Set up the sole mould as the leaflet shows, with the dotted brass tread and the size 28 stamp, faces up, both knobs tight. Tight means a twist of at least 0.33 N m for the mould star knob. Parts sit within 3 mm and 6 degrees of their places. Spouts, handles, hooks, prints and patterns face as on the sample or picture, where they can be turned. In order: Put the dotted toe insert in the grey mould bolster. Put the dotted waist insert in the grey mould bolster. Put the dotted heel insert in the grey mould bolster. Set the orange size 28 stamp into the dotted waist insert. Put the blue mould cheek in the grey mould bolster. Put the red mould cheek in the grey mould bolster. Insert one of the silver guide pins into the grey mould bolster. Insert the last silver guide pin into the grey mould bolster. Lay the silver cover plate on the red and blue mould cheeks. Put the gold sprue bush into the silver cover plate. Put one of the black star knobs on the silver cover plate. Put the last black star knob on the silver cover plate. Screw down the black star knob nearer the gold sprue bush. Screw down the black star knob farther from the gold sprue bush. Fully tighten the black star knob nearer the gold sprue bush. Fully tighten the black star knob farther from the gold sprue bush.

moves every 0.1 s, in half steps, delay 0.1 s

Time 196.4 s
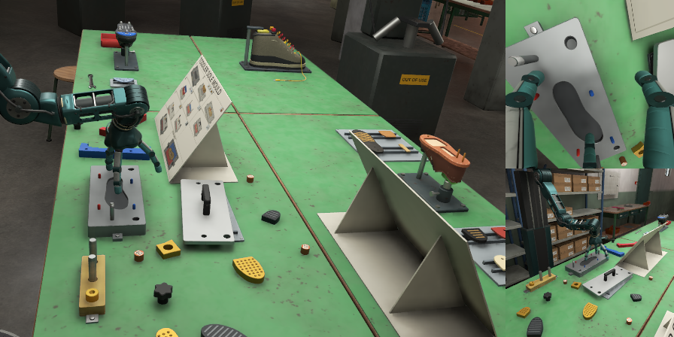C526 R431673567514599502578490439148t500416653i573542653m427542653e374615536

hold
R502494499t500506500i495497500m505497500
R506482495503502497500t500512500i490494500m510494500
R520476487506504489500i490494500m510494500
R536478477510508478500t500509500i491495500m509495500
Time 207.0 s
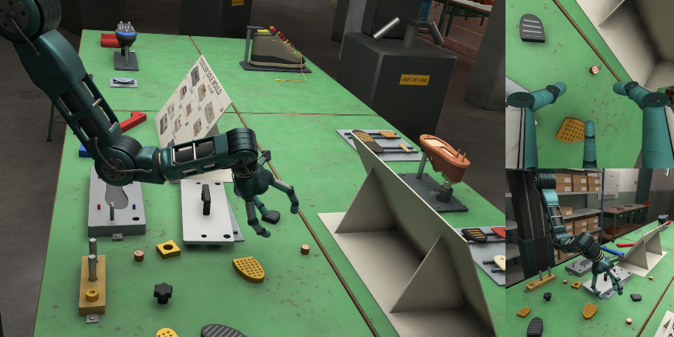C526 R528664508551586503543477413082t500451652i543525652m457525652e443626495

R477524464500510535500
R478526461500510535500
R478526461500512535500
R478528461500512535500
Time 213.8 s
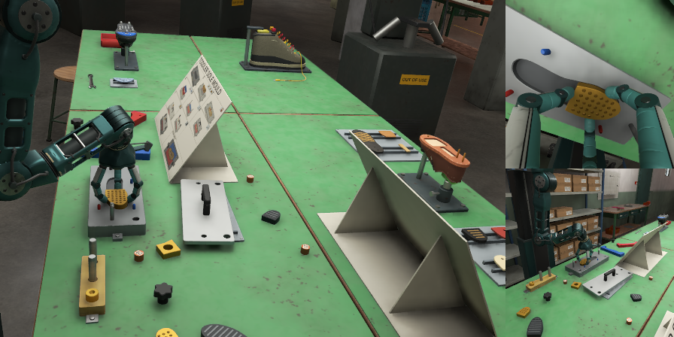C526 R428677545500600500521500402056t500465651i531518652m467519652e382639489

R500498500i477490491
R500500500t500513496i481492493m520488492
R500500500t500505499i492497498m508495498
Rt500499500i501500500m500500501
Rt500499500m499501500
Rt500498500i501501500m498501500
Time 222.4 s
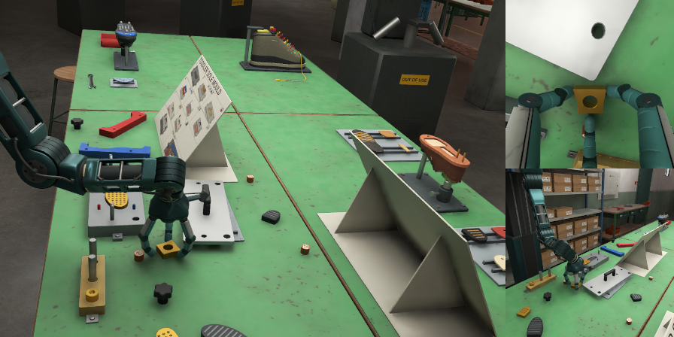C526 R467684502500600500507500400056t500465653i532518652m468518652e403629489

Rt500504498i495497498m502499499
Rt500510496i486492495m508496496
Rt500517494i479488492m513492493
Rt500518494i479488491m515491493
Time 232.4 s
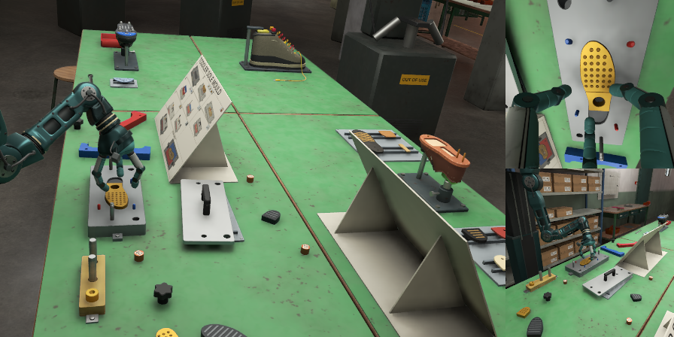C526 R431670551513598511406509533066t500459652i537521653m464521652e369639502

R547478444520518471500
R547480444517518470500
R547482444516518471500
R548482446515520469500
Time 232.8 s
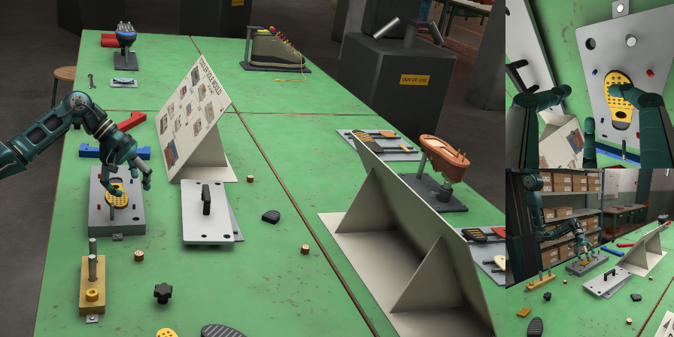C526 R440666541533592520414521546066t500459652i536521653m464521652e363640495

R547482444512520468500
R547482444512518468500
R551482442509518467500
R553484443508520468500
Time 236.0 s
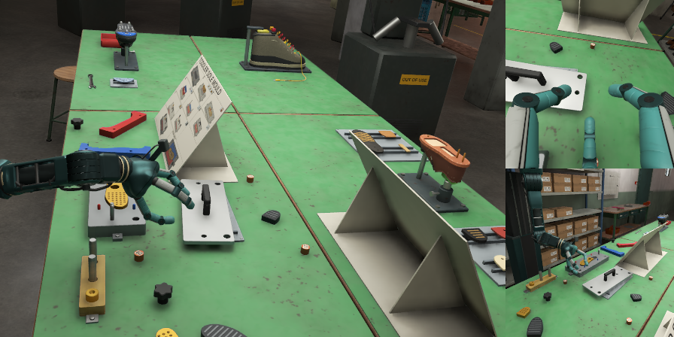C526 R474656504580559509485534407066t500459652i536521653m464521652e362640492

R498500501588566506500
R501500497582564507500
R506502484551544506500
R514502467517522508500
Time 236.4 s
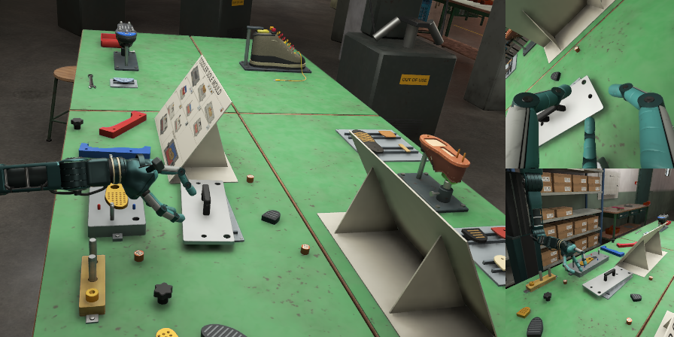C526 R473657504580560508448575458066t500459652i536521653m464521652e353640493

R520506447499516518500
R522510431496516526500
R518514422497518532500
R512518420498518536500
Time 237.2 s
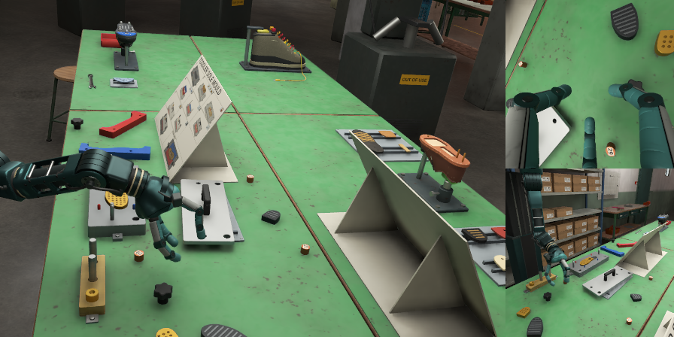C526 R478664471547588492413545478066t500459652i536521653m464521652e374639489

R500522408507518534500
R499524404507518534500
R498526402508518532500
R498526402509518531500
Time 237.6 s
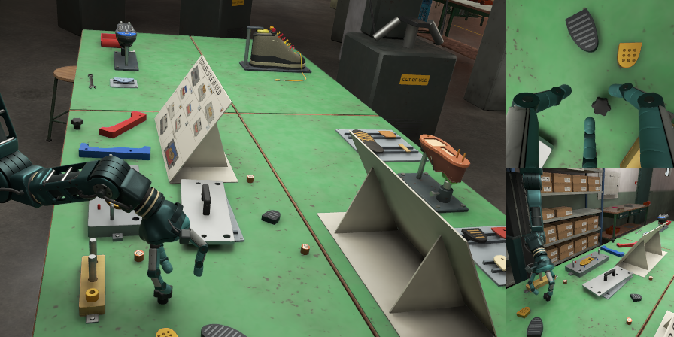C526 R478669454526596492404525490066t500459652i536521653m464521652e386636483

R496528403512518532500
R498528407511516530500
R498528433507510521500
R498526461505506511500
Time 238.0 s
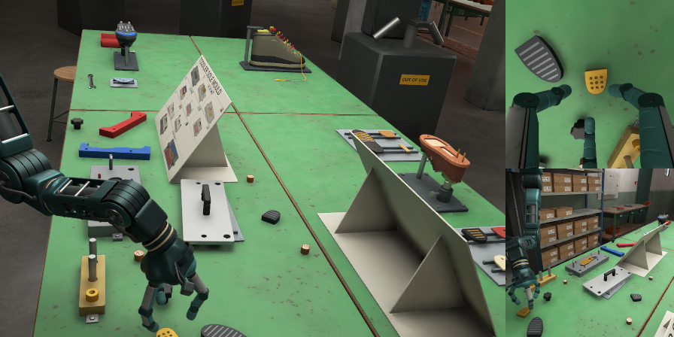C526 R477675434503600499400503504066t500459652i536521653m464521652e400628470

R498516486
hold
hold
hold
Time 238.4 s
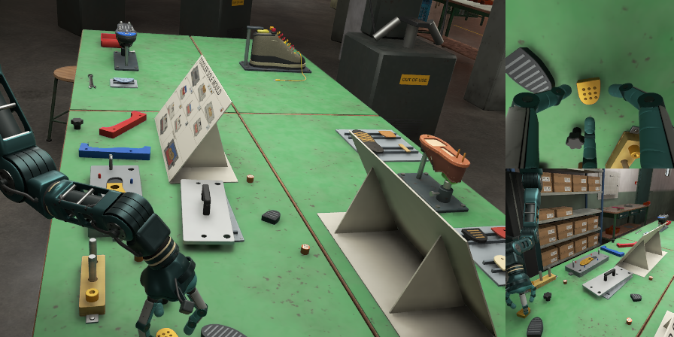C526 R476678431500600500400500505066t500459652i536521653m464521652e403624466

R500514500
R500526500498498501500
R500530500
R500526500
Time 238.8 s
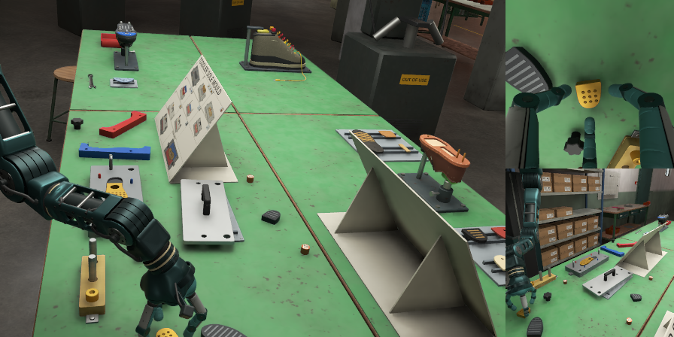C526 R476682431500600499400500505066t500459652i536521653m464521652e403625467

R500516500
hold
R500500500
Rt500502500i498499500m502499500
Rt500508500i493496500m507496500
Rt500512500i490494500m510494500
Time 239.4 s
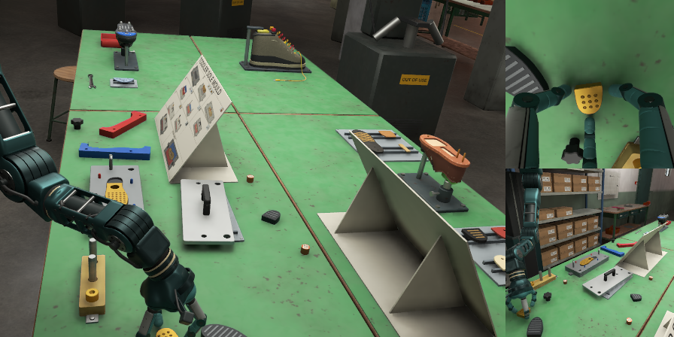C526 R476685431500600499400500504066t500459652i536521653m464521652e403625467

Rt500512500i489494500m510494500
Rt500501500i498499499m502499500
Rt500503498i493496497m505497498
Rt500509495i485491493m512493494
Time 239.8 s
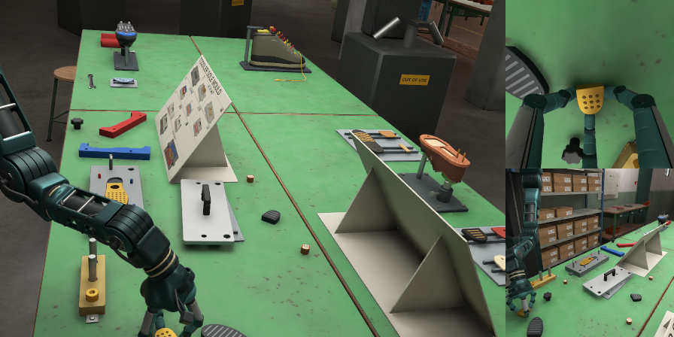C526 R477684431500600499400500504046t500469653i528516653m474515652e403625467

Rt500514494i481489492m516491492
Ri483490493m514492494
Rt500516495i481489492m515491494
Rm514492495
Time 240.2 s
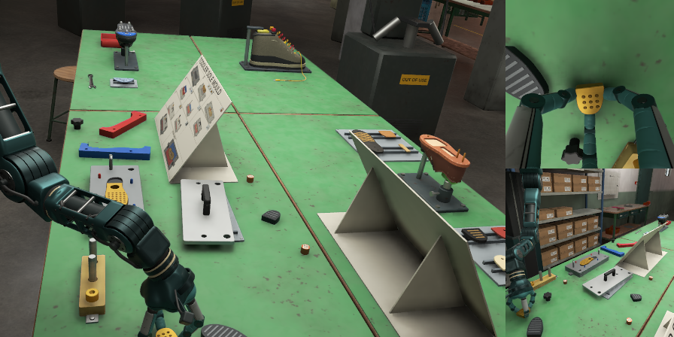C526 R476685431500600499400500504042t500469651i527515651m477513650e403625467

Ri481488492m512493495
Ri481488492m512493495
R500498500
R500492500
R499482503i481488492
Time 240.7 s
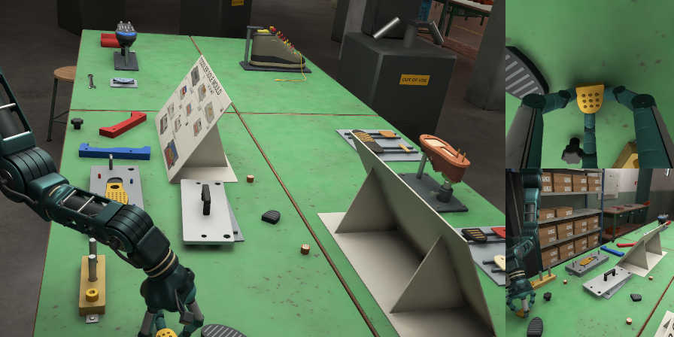C526 R476685431500600499400500504040t500470652i527515652m479512650e403625467

R500472515498498495500i481487492
R502466530494494487500i481487492
R501466546491492480500i482487491
R501466556489490474500i482487491m511493495
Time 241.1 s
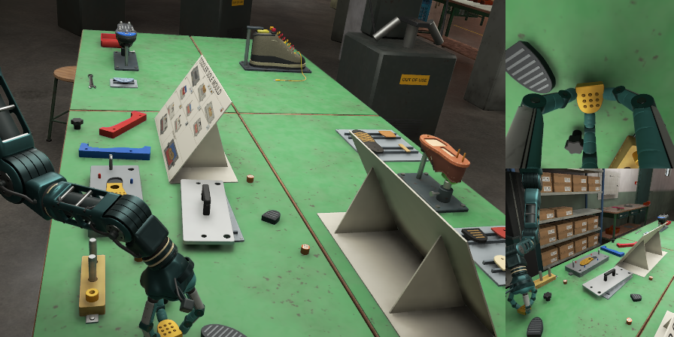C526 R477680433504600497400505502040t500470652i526515652m479512650e400627469

R501472565487488471500i482487491m511493495
R503474566486488469500i482487491m511493495
R501478570488486468500i482486491m511493495
R499480571491486469500i482486491m511493495
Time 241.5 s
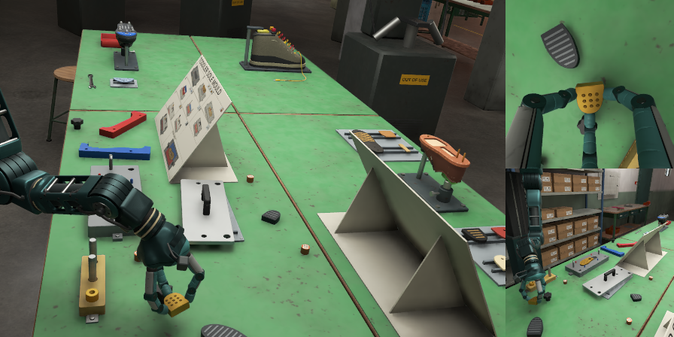C526 R478673446526596489403525493040t500470652i526515652m479512650e388635480

R495484577492484468500i482486491m511493495
R490486581492482468500i482486491m511493495
R484488586493482470500i483486491m511493495
R479490590496480471500i483485491m511493495
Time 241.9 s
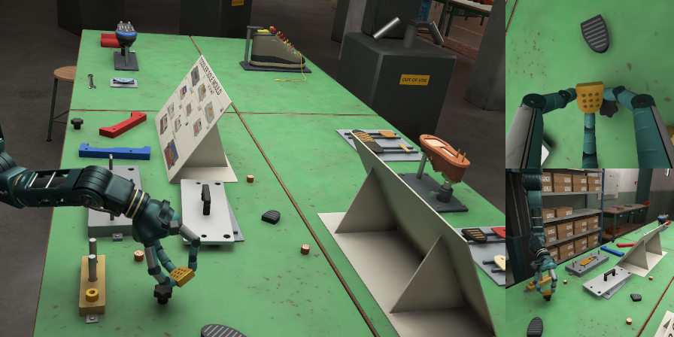C526 R477669463548587488413546480040t500470652i526515652m479512650e373639488

R475496597497478473500i483485491m511493495
R472500598498476475500i483485491m511493495
R470502594499476478500i483485491m511492495
R469500588502478484500i483485491m511492495
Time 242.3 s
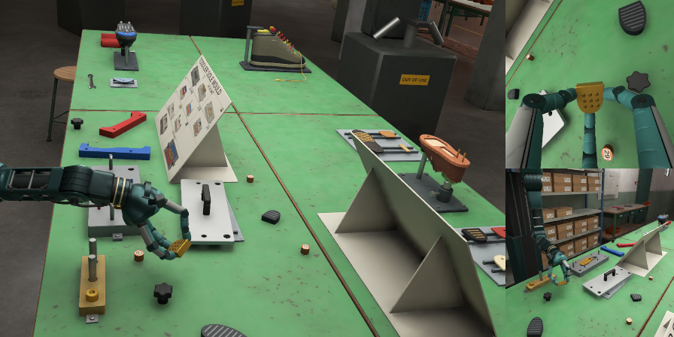C526 R473668483566575494428561465040t500470652i526515652m479512650e357640493

R473500576502480490500i483484491m510492495
R479500560502484495500i483484491m510492495
R486500541501488497500i483484491m510492495
R492500526496488500500i483484491m510492495
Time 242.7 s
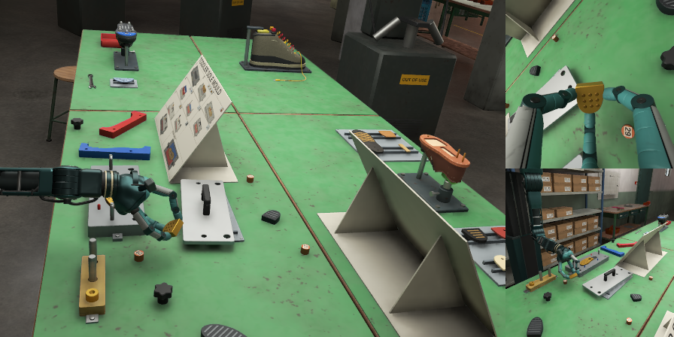C526 R467668500573569504439567457040t500470652i526515652m479512650e349639493

R496500511469466499500i483484491m510492495
R499498503440440494500i483484491m510493496
R500498500426428491500t500516494i483484491m510493496
R502498499422426493500i483483491m510493496
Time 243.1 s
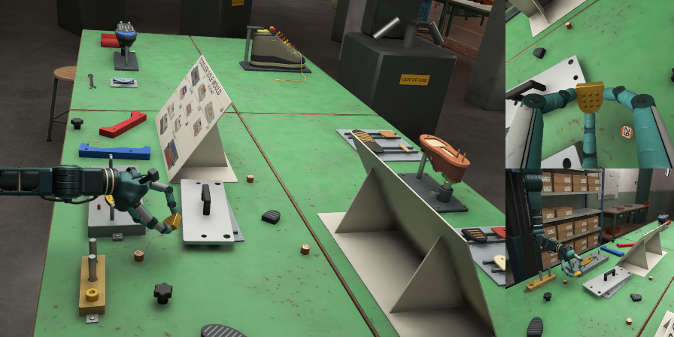C526 R466668503572569507455555429040t500470652i526515652m479512650e350640494

R502500499422428493500i483483491m510493496
R499500498422428493500i483483491m510493496
R499500498423426495500i483483491m509493496
R500498500423426495500i484483491m509493496
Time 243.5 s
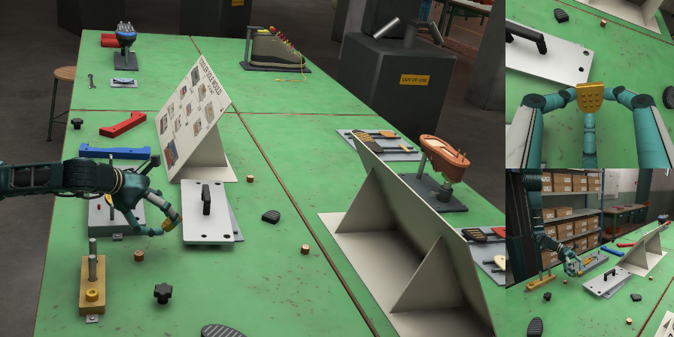C526 R466668503573568507505504400040t500470652i526515652m479512651e360640493

R500498500423428495500i484483491m509493496
R498500501422428493500i484483491m509493496
R500500500422426493500i484483491m509493496
R499498503423428495500i484483491m509493496
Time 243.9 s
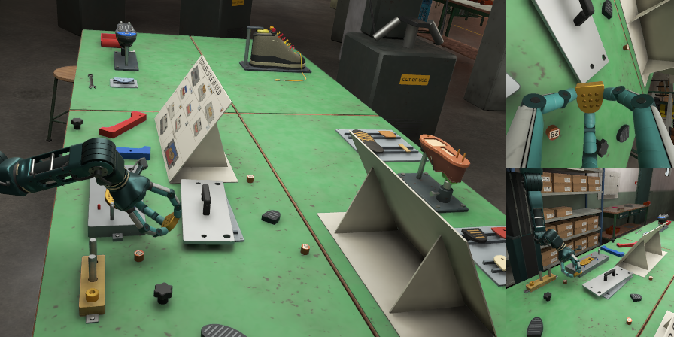C526 R466668503573568507552451430040t500470652i526515652m479512651e370640492

R501498502422428493500i484482491m509493496
R500498500422428493500i484482491m509493496
R500498500422428493500t501517494i484482491m508493496
R498498501422428493500i484482491m508493496
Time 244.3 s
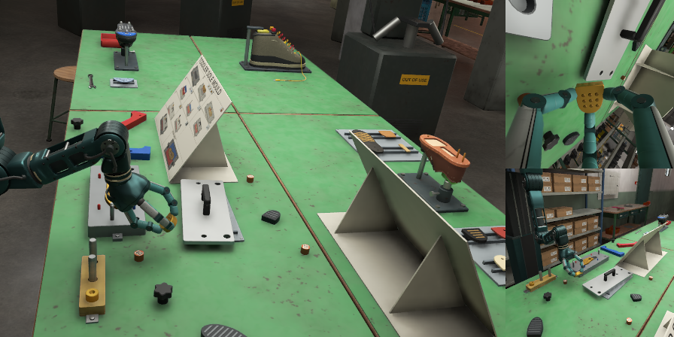C526 R466668503573568508568427502040t500470652i526515652m479512651e375639494

R498500501422428493500t501517494i484482491m508493496
R500500500422428491500t501516494i484482491m508493496
R499500498422428491500t501516494i484482491m508493496
R497500499422428493500i484482490m508493496
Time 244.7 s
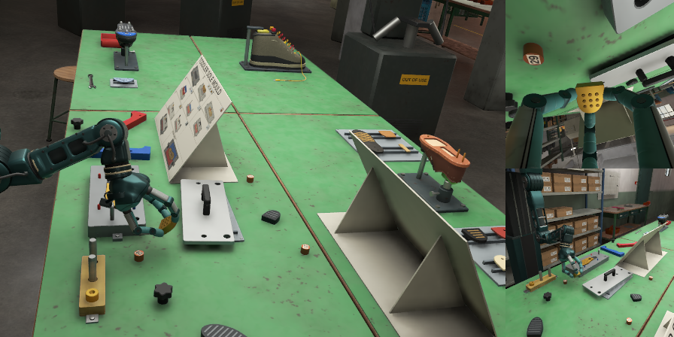C526 R466668504573568508543446572040t500470652i526515652m479512651e371640495

R499498498422428493500t501517493i484482490m508493496
R499498498422428491500t501517493i484481490m507493496
R497498499422428491500i484481491m507493497
R498500501429432492500t501516494i484481491m507493497
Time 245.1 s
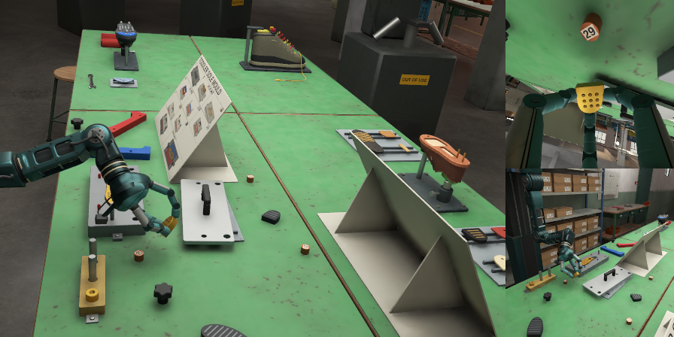C526 R466668503572569507493497600040t500470652i526515652m479512651e363640493

R497500508456454495500t501516494i484481491m507493497
R493498518484480498500t501516494i485481491m507493496
R487498534500490500500t501516494i485481491m507493496
R479500551502488504500t501516494i484481491m507493497
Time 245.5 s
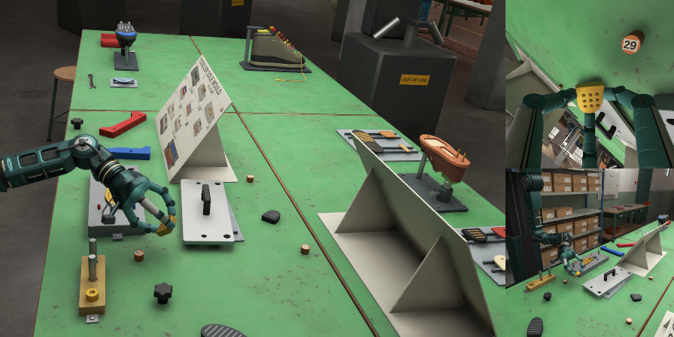C526 R465668505572569508460531586040t500470652i526515652m478512651e356640491

R471498568502482510500t501517494i484481491m507493497
R464496582500478515500t501517494i485481491m506494497
R460496588499476522500t501516494i485481491m507493497
R460496588496476526500t501516493i485481491m507493496
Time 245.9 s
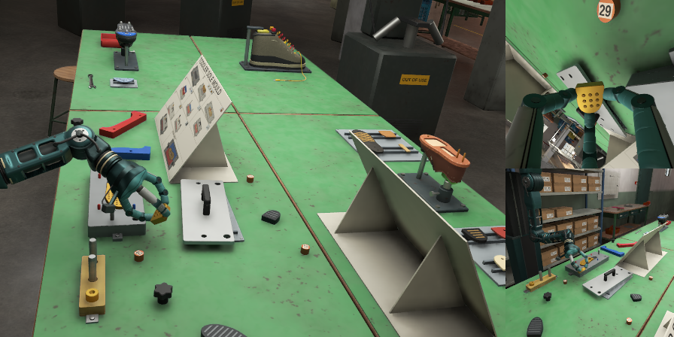C526 R458668521563575518446527580040t500470652i526515652m478513651e357640490

R459498584493478529500t501517493i485481491m506493496
R455498581492478530500i485481491m506493497
R453498576491478528500t501516494i485481491m506493497
R451500572488478527500t501516494i485481491m506493497
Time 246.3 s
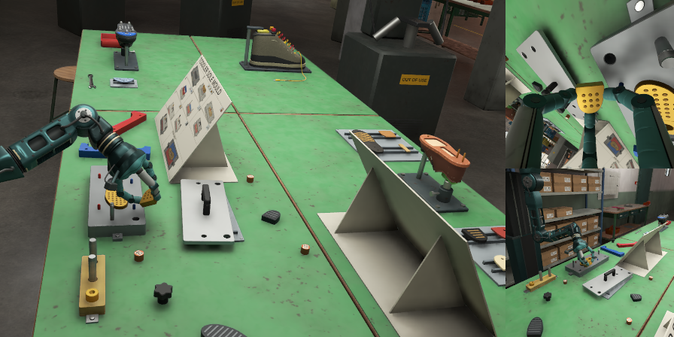C526 R449668537546586522431519570040t500470652i526515652m478512650e363640494

R449500571486478528500t501516494i485481491m506493497
R448500569485478526500t501516494i485481491m506493497
R448502565483480525500t501516494i485481491m506493497
R449502562482480523500t501516494i485481491m506493497
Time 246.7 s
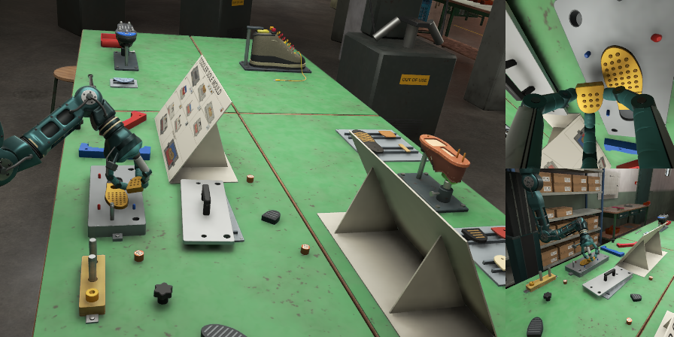C526 R438668552525595519418510556040t500470652i526515652m478513651e370639504

R449502562482480523500t501516494i485481491m506493497
R449504558481482522500t501516494i485481491m506493497
R457506550483484516500t501516494i485481491m506493497
R467510539488488512500t501516494i485481491m506493497
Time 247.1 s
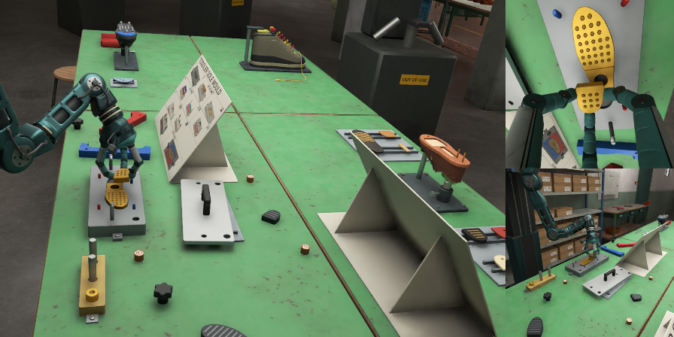C526 R426670565507600507410503543040t500470652i526515652m478513651e374636515

R482512523493492508500t501516494i484481491m506493497
R491514510t501516494i484481491m506493497
Rt501516494i484481491m505493497
R499502498t501516494i485482491m505493497
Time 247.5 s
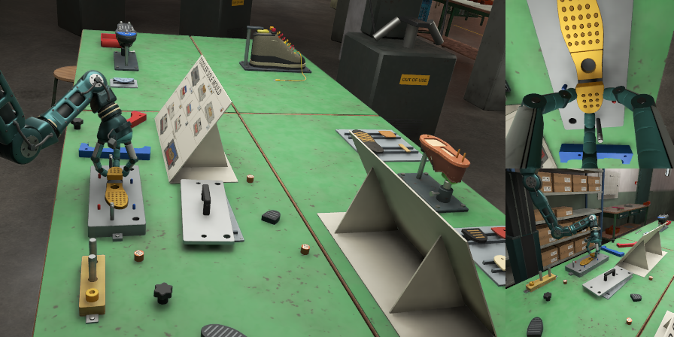C526 R421672571501600500407501537040t500470652i526515652m478513651e375634521

R499500498500500500500t501516494i485482491m505493497
R500500500t501516494i484482491m505493497
Rt501516494i484481491m505493497
Rt501516494i484482491m505493497
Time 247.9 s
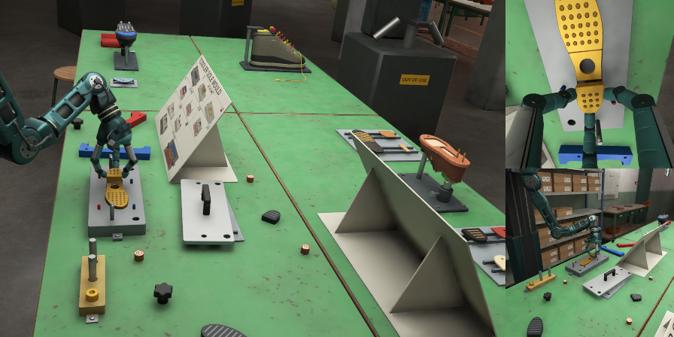C526 R421673571500600500407500537040t500470652i526515652m478513651e375634521

Rt501516494i484482491m505493497
R500502500t501516494i484482491m505493497
R500506500499500503500t501516494i484482491m505493497
R500512500t501516494i484482491m505493497
R500514500t501516494i484482491m505493497
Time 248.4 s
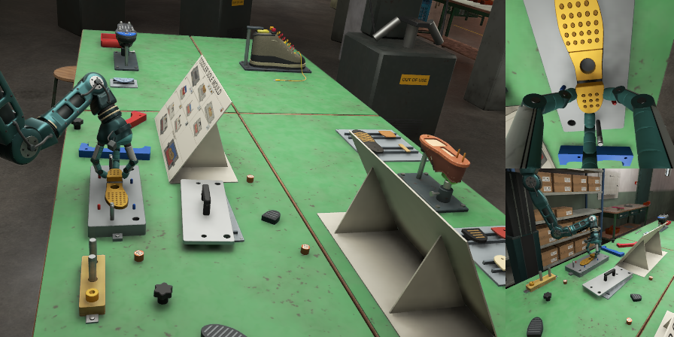C526 R421674571500600500407500537040t500470652i526515652m478513651e375634521

R499512498t501516494i484482491m505493497
R499510498t501516494i484482491m505493497
R500506500t501516494i484482491m505493497
Rt501516494i484482491m505493497
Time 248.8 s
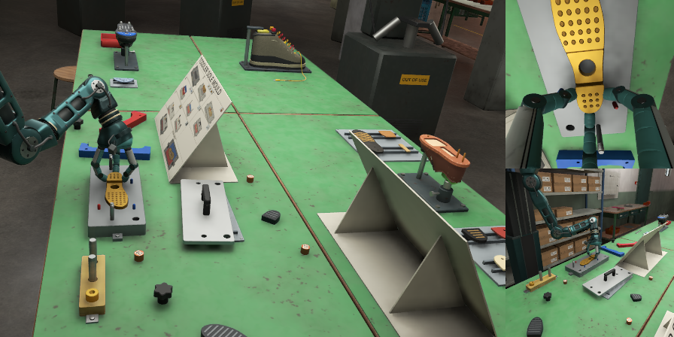C526 R421677571499600500407499537040t500470652i526515652m478513651e375634520

Rt501516494i484482491m505493497
Rt501516494i484482491m505493497
Rt501516494i484482491m505493497
R500500500t501508497i491491496m503496498
Rt500501500i499500500m501500500
Rt500499500i501500500m499500500
Rt500499500i501501500m498501500
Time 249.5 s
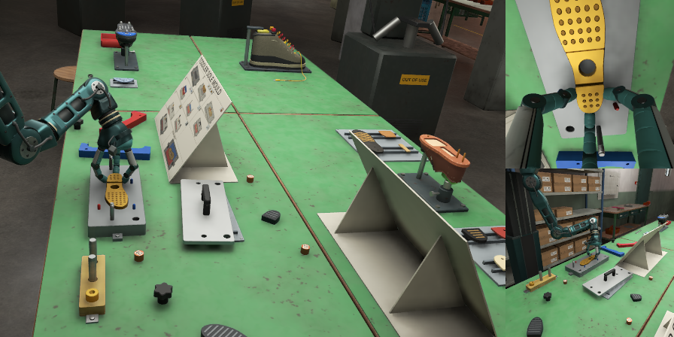C526 R421677571499600500407500537042t500469652i528516652m478513651e375634520

Rt500498500i501501500m498501500
Rt500497500i502501500m497502500
Rt500494500i505503500m492504501
Rm492505501
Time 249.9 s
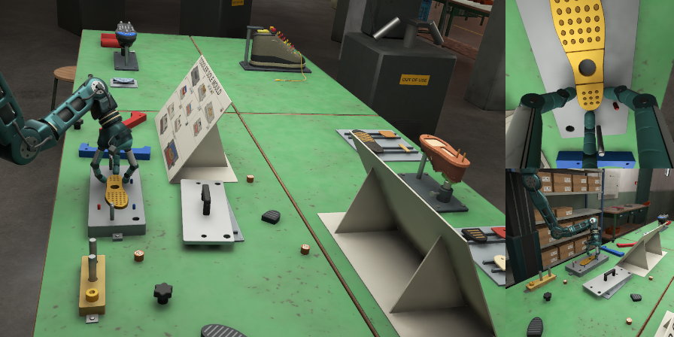C526 R421677571499600500407500537046t500467652i529517652m476514651e375634520

Rt500497500i503502500
Rm496502501
hold
hold
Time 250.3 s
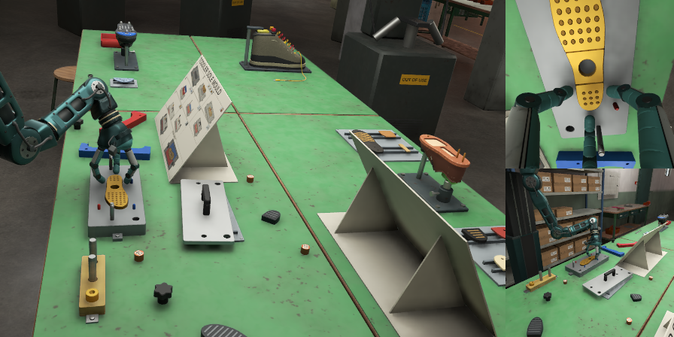C526 R421677571499600500407499537058t500462652i533519652m468518652e375634520

R505486502
R512472503m499501500
R522472505
R526482508500500500500
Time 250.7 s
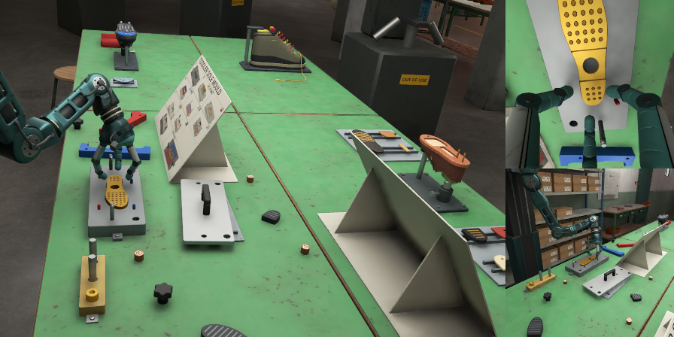C526 R422673571499600500407500537059t500462652i533519652m467519652e376634521

R518490507
hold
hold
hold
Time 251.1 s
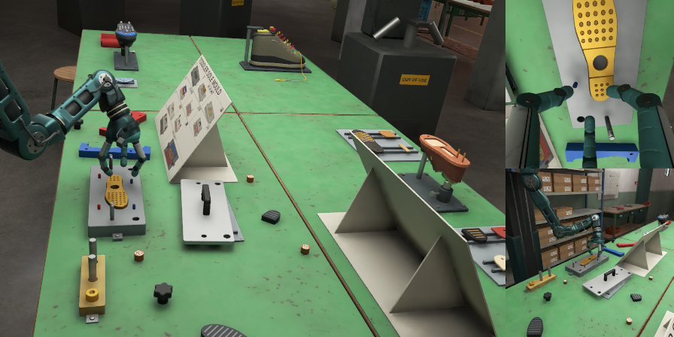C526 R426672572499600500407499537059t500462652i533519652m467519652e378632524

Rt500497501i502501501m498501501
Rt500486503i511507503m488507503
Rt500471504i526515504m474515504
Rt500463501i534519500m467519500
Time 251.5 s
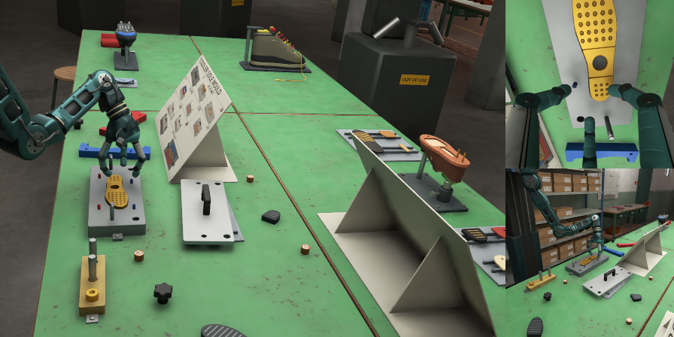C526 R425672572499600500407500537073t500455654i539522654m461522654e378632524

Rt500469498i530517497m470517497
Rt500481497
Rt500489497
hold
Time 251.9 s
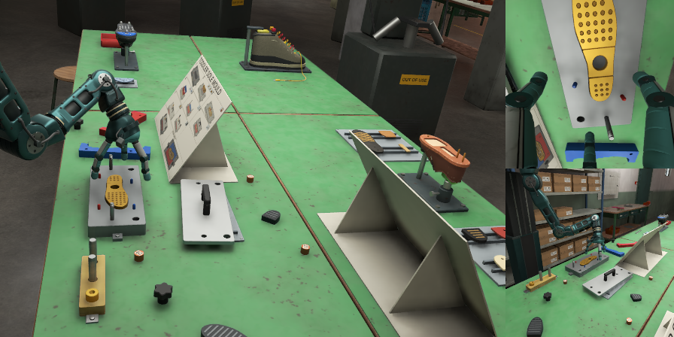C526 R425672572499600500407500537148t500419654i571541653m428541653e378632524

hold
Rt500501500
R502492499502502499500t500512500i495497500m505497500
R503482497503504497500t500514500i490494500m510494500
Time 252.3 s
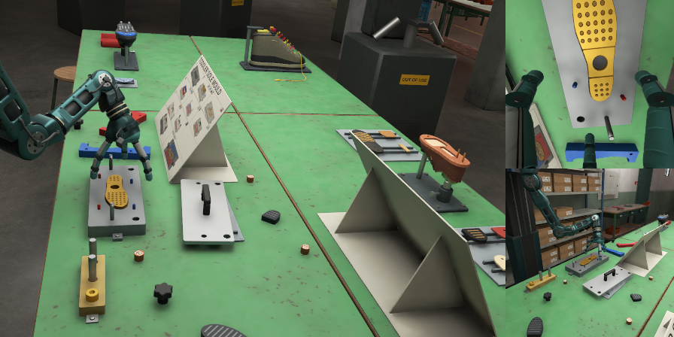C526 R425671572499600500407500537148t500415652i573542653m427542653e378632524

R510474493507510492500i490494500m510494500
R515472489515518489500t500507500i491495500m509495500
R519474485519524485500t500505500i491495500m509495500
R521480484521524484500t500505500i490495500m510494500
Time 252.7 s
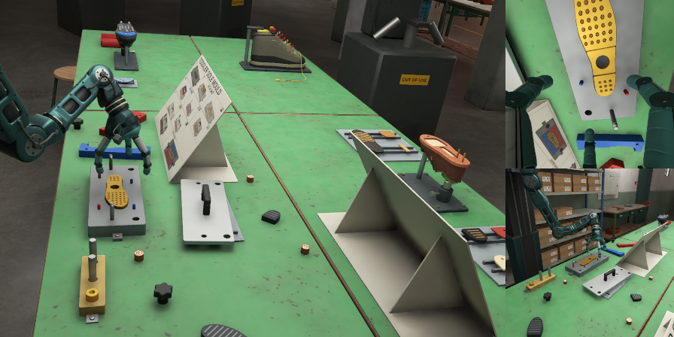C526 R428666571506599508411502546124t500430653i561535653m439535653e378633522

R523482483523524483500t500505500i491495500m509495500
R523486483524526485500t500507500i491495500m509495500
R524486485522526486500t500507500i490494500m510494500
R524486485522524486500t500508500i490494500m510494500
